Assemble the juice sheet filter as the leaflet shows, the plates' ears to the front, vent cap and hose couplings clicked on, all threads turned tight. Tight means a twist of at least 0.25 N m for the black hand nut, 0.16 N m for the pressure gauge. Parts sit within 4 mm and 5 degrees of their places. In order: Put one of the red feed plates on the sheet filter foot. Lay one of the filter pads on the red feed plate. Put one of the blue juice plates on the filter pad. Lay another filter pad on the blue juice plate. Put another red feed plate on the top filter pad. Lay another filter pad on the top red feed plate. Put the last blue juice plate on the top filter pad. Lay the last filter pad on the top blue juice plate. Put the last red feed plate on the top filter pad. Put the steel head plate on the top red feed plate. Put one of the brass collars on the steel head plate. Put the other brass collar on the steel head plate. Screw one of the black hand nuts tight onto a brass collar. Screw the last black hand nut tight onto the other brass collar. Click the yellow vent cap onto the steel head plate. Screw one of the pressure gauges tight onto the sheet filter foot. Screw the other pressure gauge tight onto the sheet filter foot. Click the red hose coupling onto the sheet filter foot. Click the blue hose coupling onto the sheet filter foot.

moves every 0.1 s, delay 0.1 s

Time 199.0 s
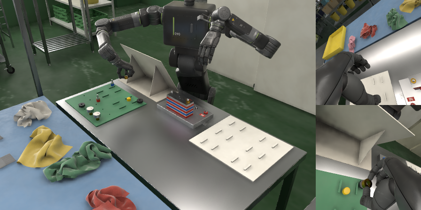C531 R458697651499600500593501537008t518530606i518562608m507545562r490542556l478541551e415639712 L557643592500600500558500582067t515495625i521412626m504412625r488412622l473413610e639636613

R553487480
R554488482
R554489483e513502465
R554490484e515500464
R554491483e518501463
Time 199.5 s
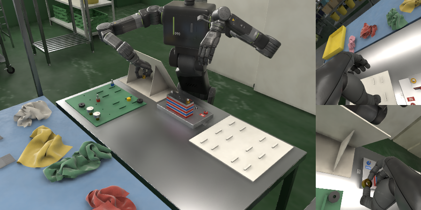C531 R483692643500600501593500536008t518530606i518562608m507545562r490542556l478541551e421640694 L557643592500600500558500582067t515495625i521412626m504412625r488412622l473413610e639636613

R554493482e522502461
R552496479e526504461
R551500477e531505460
R547507476e533506463
R539516478
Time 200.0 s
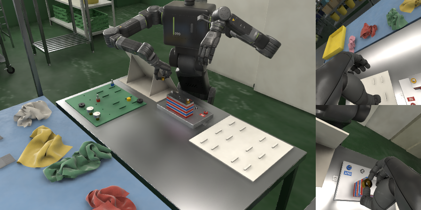C531 R510692631500600501593500536008t518530606i518562608m507545562r490542556l478541551e436642674 L558643592500600500558500582067t515495625i521412626m504412625r488412622l473413610e639636613

R528522483
R515524491
R506519497
R501510500
hold
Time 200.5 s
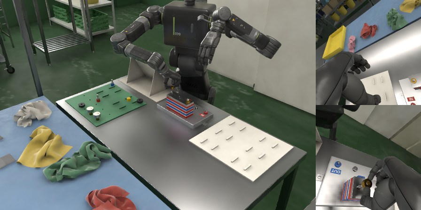C531 R519702626500600501593500536008t518530606i518562608m507545562r490542556l478541551e444648668 L557643592500600500558500582067t515495625i521412626m504412625r488412622l473413610e639636613

hold
hold
hold
R499499502
R498499503
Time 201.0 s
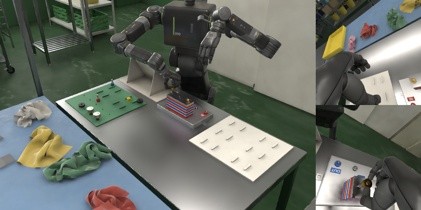C531 R519702625500600500593500536008t518530606i518562608m507545562r490542556l478541551e444648668 L558643592500600500558500582067t515495625i521412626m504412625r488412622l473413610e639636613

hold
hold
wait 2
R500501501
R499503502
R499504502
